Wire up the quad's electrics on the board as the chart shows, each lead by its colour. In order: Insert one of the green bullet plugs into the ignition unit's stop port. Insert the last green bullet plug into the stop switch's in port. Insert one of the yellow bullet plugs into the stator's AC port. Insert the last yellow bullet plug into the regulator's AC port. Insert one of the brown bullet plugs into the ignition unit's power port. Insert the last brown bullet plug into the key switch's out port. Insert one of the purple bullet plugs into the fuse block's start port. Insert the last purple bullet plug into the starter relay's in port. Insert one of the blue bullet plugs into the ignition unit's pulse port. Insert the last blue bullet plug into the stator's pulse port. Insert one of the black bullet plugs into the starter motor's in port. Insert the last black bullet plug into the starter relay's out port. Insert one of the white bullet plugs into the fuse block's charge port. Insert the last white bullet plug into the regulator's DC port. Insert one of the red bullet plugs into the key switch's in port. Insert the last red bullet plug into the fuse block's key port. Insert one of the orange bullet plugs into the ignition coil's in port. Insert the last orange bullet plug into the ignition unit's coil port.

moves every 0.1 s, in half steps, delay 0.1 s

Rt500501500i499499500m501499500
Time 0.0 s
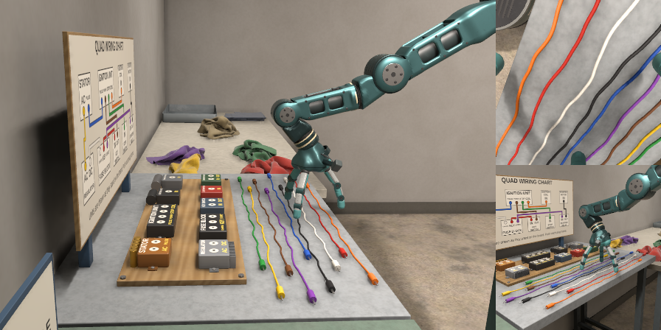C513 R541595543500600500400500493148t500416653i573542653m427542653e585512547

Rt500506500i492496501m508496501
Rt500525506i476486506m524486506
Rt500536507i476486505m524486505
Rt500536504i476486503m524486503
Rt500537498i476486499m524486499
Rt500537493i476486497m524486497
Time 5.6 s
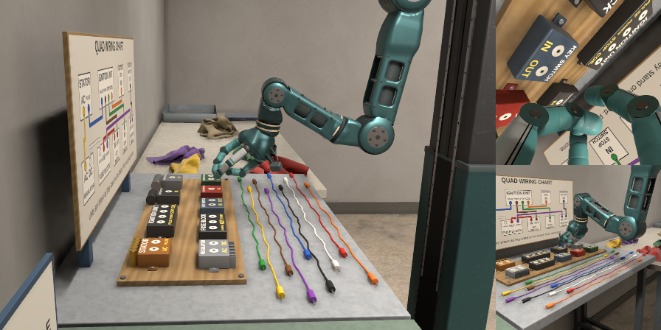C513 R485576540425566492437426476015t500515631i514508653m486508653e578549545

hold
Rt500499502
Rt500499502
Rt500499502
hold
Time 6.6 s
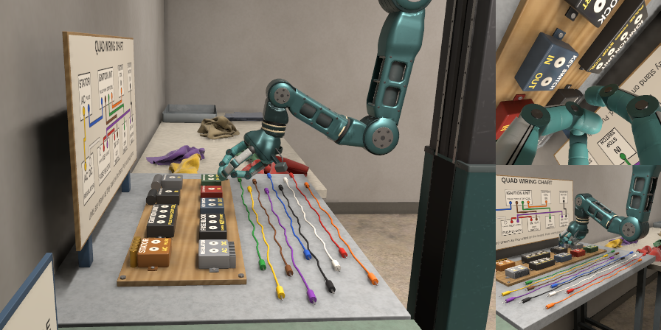C513 R490577537426567492434426488015t500515631i514508653m486508653e582550545

R571510450461532485500
R566508450459532481500
R557508450459532478500
R545508451461532474500t500500501
R532508452464532471500
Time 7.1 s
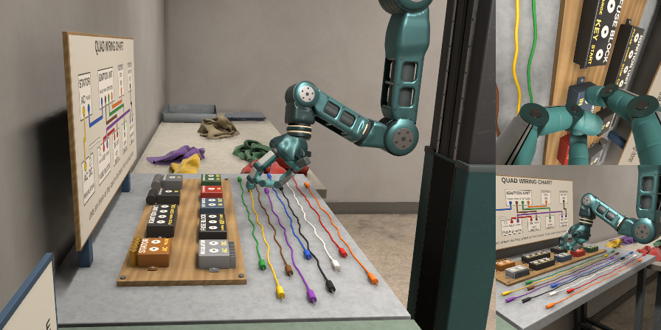C513 R508580524434574488427440532015t500515630i514508653m486508653e594550546

R519508454464532468500
R512508455464530468500t500500502
R508508456465528467500t500499502
R505506456467528466500t500499502
R501504458467530466500t500499502
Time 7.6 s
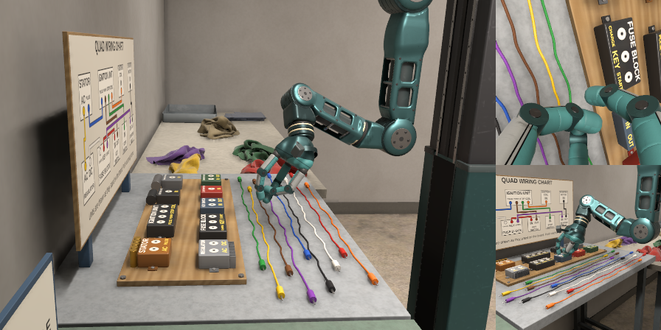C513 R514582512451585479429476566015t500514632i514508653m486508653e591550546

R501504458465528464500t500500501
R498502458467528463500t500501498
R498500458468528464500t500501497
R494500459468528464500t500501497
R492504460468528461500
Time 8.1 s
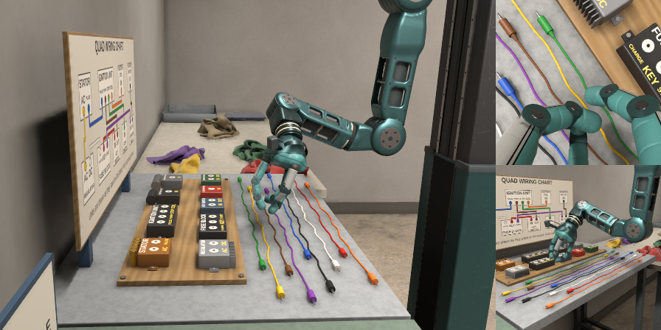C513 R514583500473589463449519584015t500515632i514508653m486508653e585550545

R488504459468528461500t500500499
R488504459469526463500
R488504462471526464500
R486508463472526466500
R488520470476522470500t500500501
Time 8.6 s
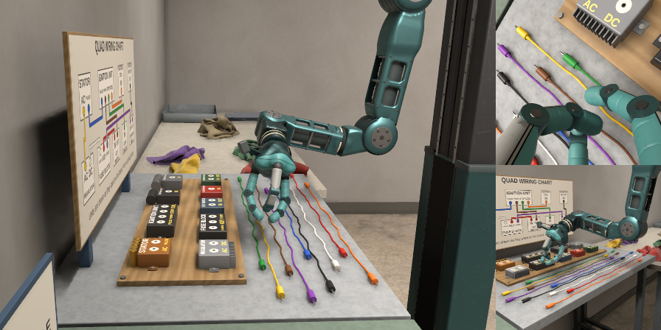C513 R512584489491582443482555582015t500515630i514508653m486508653e580550544

R492534477481516477500
R496530487487510487500
R497516494496506496500t500499502
hold
hold
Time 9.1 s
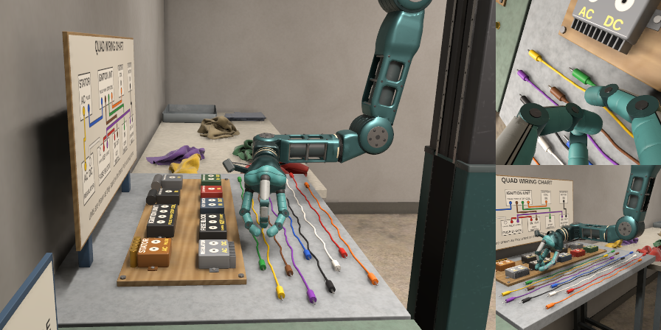C513 R510589483497574433504567574015t500515632i514508653m486508653e577549544

R500512480500504500500t500500502
R496526459500508500500t500500501
R495538452500510500500t500501498
R495540457501508501500t500501497
R498536472500506500500t500501497
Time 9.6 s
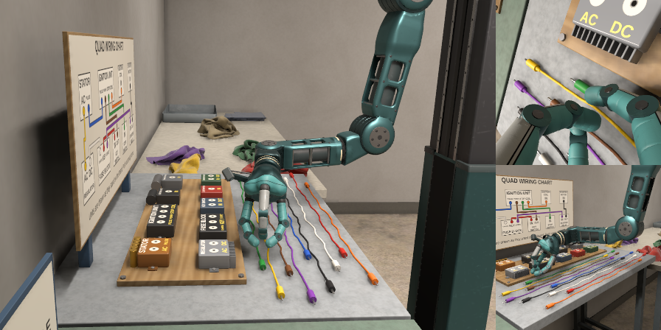C513 R509594477494574433507567574014t500514633i514508653m486508653e577549543

R500528486
R501520496t500500499
R501514499
R500508500
hold
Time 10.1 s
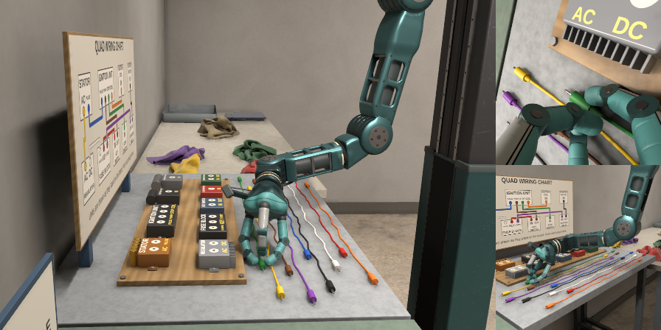C513 R509601473492574433509567574015t500515630i514508653m487508652e576549541

Rt500499501i499500499m499501500
Rm498501500
Rm498501501
Rt500500501i488493496m510494497
Ri480489487m519489487
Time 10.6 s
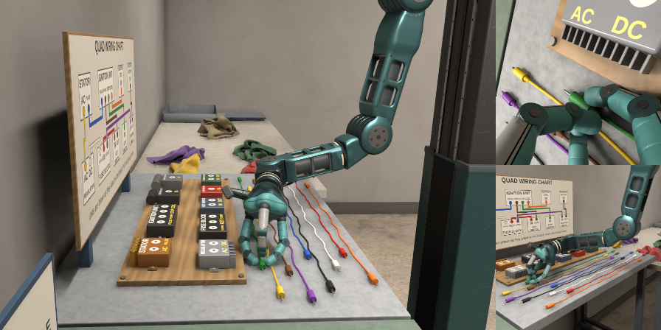C513 R509601473492574433509567574014t500514631i514508652m487508652e575549541

Rt500500502i482490488
Ri484491488m517490488
Ri484492489m516491489
Rt500500498i484492490
Rt500501497i484492490
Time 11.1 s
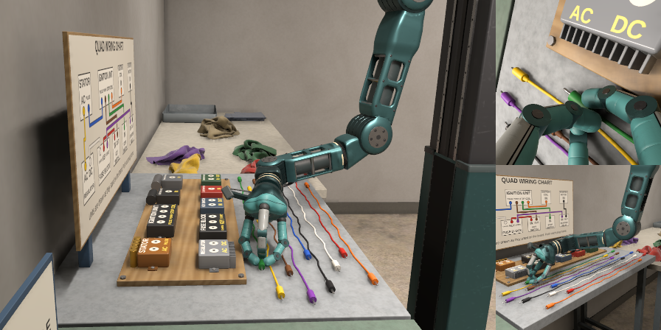C513 R509601473492574433509567574010t500514633i511506651m489506651e575549541

hold
hold
hold
R498476507501500501500
R496450515503498503500
R485422528507496510500
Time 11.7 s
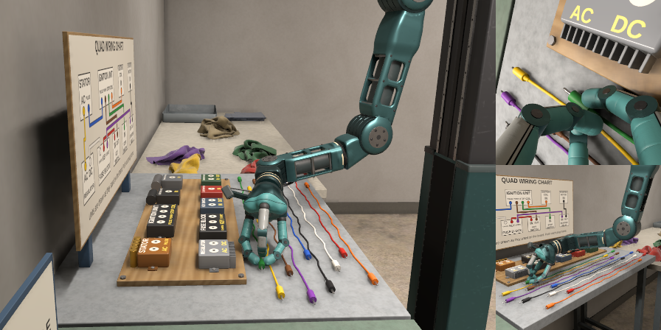C513 R509600473492574434509567574011t500515630i511507651m489506651e576549542

R474408539512494519500
R460402545521490530500
R448408544528486537500
R444422543532486539500
R443438542535486539500
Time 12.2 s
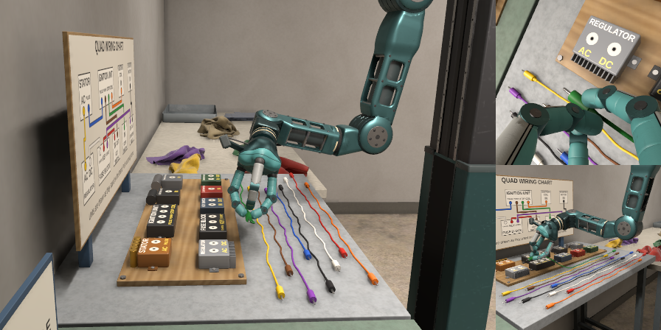C513 R503580482483579442494558581011t500515630i511507651m489506651e575549543

R447456540539484537500
R448470539540484536500
R451484539542484535500
R453494537542484532500
R453498537543484530500
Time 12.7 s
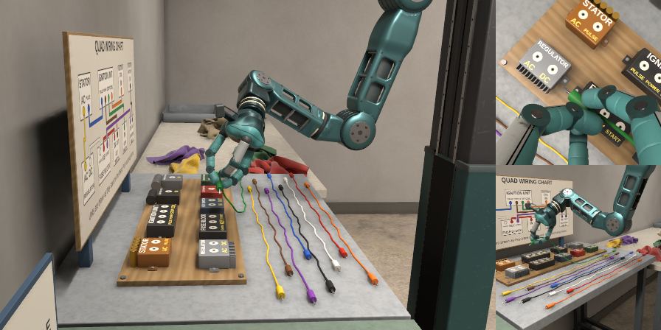C513 R487567495458585469466517592010t500515630i511507651m489506651e565546541

R453502537545484529500
R454506536546482528500
R454508536546482525500
R454508536548482523500
R454510536548482523500
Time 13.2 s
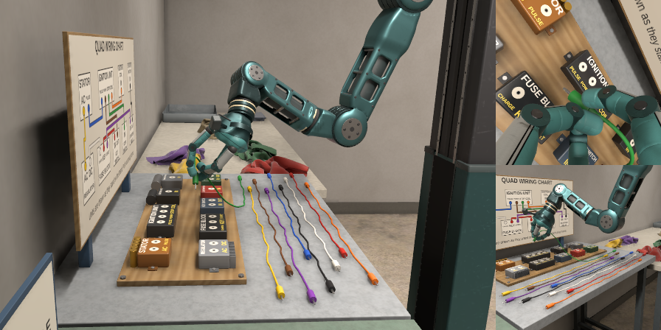C513 R474567505440579494453471583011t500515630i511507651m489506651e559544538

R457510536548482521500
R458510538548482521500
R460510536549482519500
R460516536546482516500
R464534532537482506500
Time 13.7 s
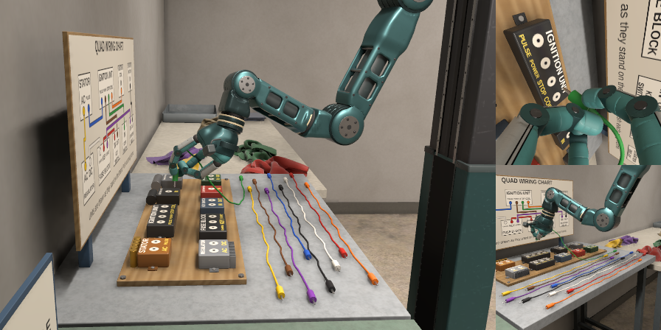C513 R462570515425564514451431553011t500515630i511507651m489506651e556542535

R468552528527484496500
R479558518511490489500
R489548508502494487500
R497530503497498491500
hold
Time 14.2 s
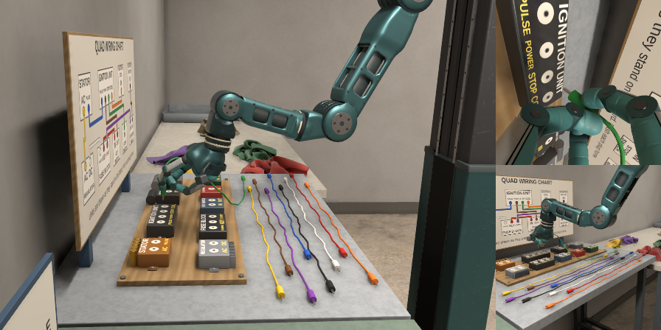C513 R455581521425563517444424533010t500515630i511507651m489506651e552540535

hold
hold
hold
hold
hold
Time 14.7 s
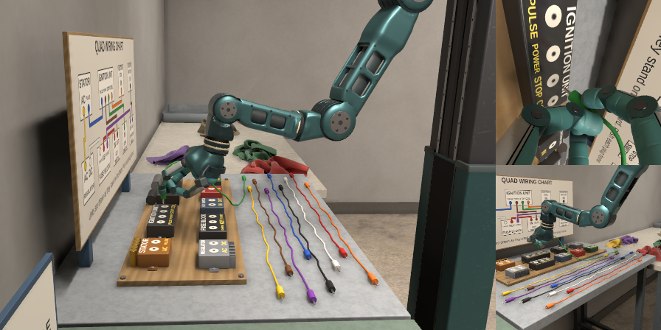C513 R455583521425564517443425533011t500515630i511507651m489506651e551540535

R500502500
R500510500501500499500
R500520500
R500520500501500499500
R500516500
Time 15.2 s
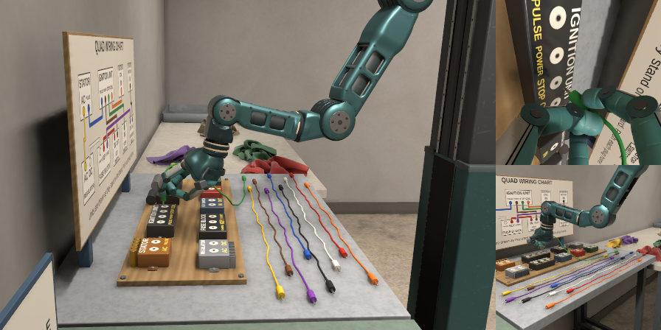C513 R455585521426565517442425533011t500515630i511507651m489506651e551540535

R500510500
R500508500
R500508500
R500510500
R500512500
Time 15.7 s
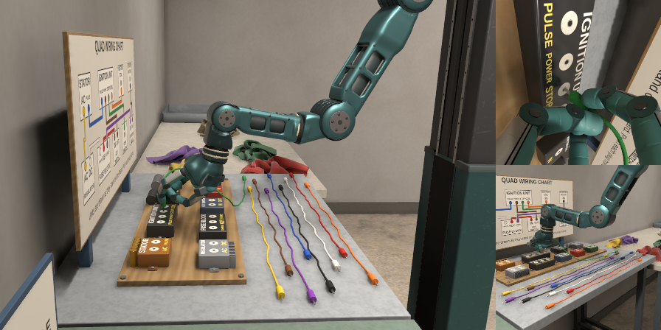C513 R455588521426565517442425532011t500515630i511506651m489506651e551540535

R501514499
hold
hold
hold
hold
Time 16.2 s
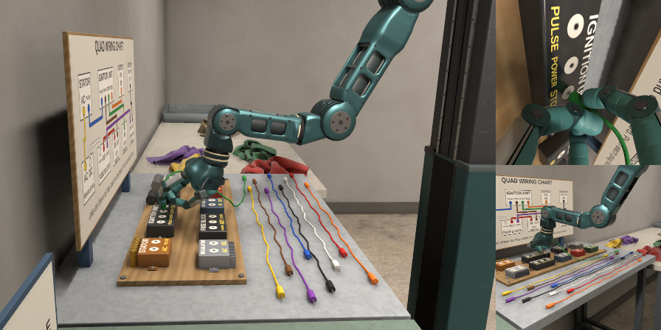C513 R455589521426564517443425532011t500515630i511507651m489506650e551540535

Ri502501499m498501499
Ri510506499m490506499
Ri510506498m490506498
Rt500499501i509505499m491505499
Ri500500502m500500502
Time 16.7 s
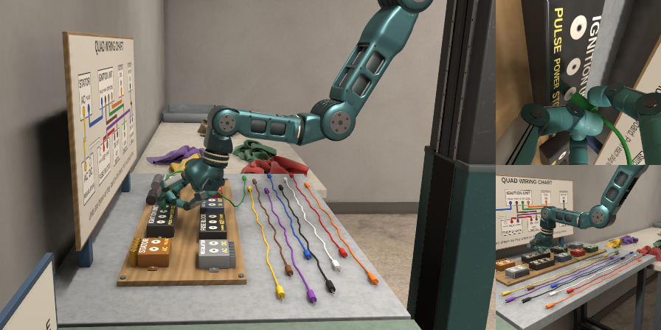C513 R455590521426565517442425532021t500515630i518511649m482510649e551540535

Ri496498503m504498503
Rt500500501i494497503m505497503
Rt500500501
Rt500500502m502499501
Rt500499502
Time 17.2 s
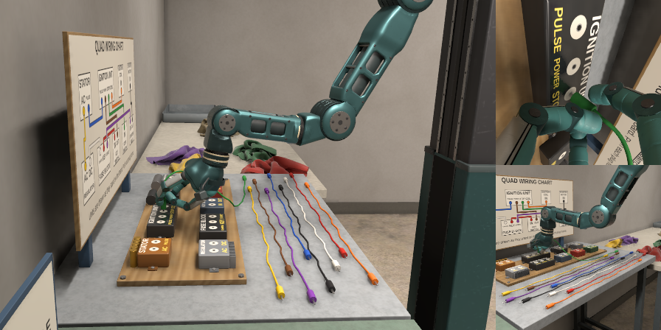C513 R455590521426565517442425532019t500514632i517510653m483510652e551540535

Rt500500501
Rt500501498
R500498500t500501497
R499490501506500497500
R496480501509500494500
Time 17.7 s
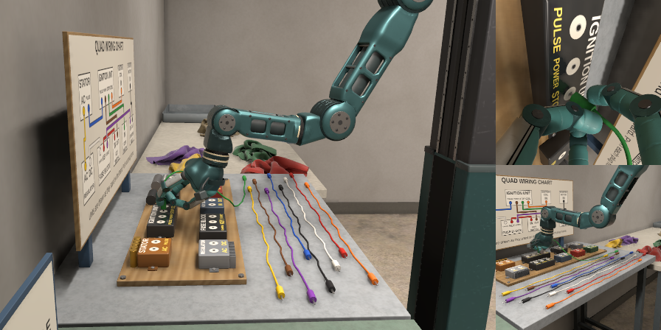C513 R455590521426565518442425532018t500515631i516509653m484509653e551540535

R494478500511500492500t500500499
R493480501511500492500
R494486503511500492500
R496492501510500493500t500500501
hold
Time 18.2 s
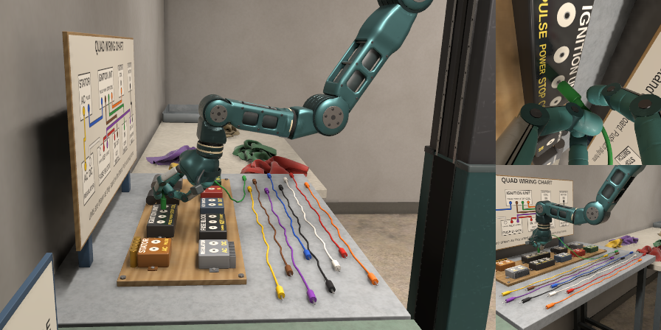C513 R454585522430567523437426525018t500515630i516509653m484509653e546536532

hold
Rt500499501
hold
Rt500499502
hold
Rt500499502i490494499m510494499
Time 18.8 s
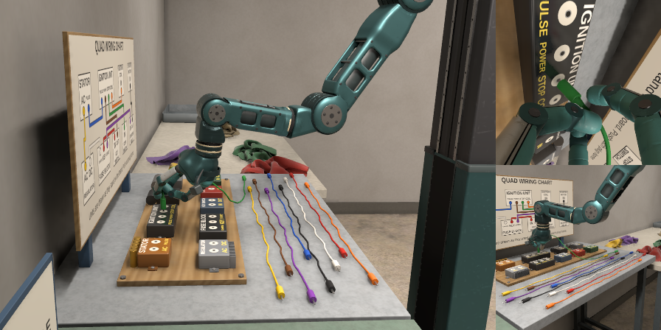C513 R453585522431568525436427523017t500514632i516509653m484509653e545536531

Rt500500501i482490492m517490492
Rt500501498i484491491m516491491
Rt500501497i484491488m515491489
Ri481489486m519489486
R500498500i481489485m519489485
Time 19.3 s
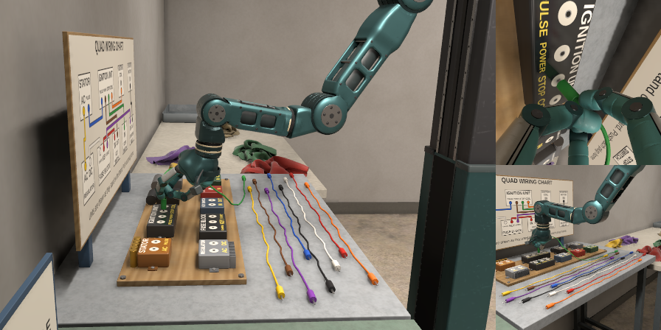C513 R453585522431568525436427523006t500514632i508505651m491505651e545536531

hold
Rm519489486
Ri481489486
hold
hold
